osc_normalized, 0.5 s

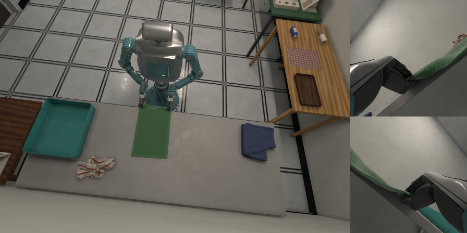R 413 -132 809, 84 -1 -55, 55 0 84, 0, tips 17 40 123, 22 55 125, 5 55 124. L 414 120 810, 84 0 -54, -54 0 -84, 2, tips 16 -39 123, 21 -56 125, 4 -56 125. Base. Camera 1060 156 2195, -39 2 -92, -9 99 6

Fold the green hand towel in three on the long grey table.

[0.053, -0.002, 0.167, 0.047, 0.354, 0.029, 1.00, 0.000, 0.000, 0.000, 0.000, 0.000, 0.000, 0.000, 0.000, 0.000, 0.051, 0.004, 0.159, -0.047, 0.374, -0.027, 1.00, -0.005, -0.012, -0.004, 0.000, 0.000, 0.000, 0.000, 0.000, 0.000, 0.000, 0.000, 0.000]
